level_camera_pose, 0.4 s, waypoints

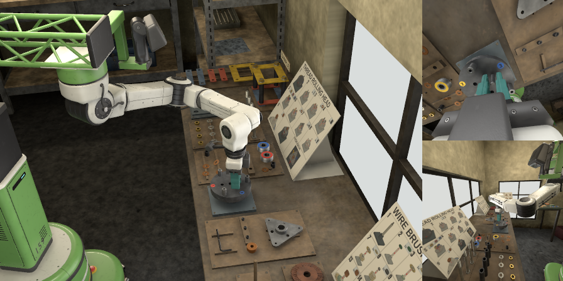R 29 1064 1241, 0 100 0, -18 0 -98, 18. Base. Camera 1962, -3 58 81, 100 5 0
R507766560500600500482500402018 B500500500

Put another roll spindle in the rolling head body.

R507763560500600500482500402018
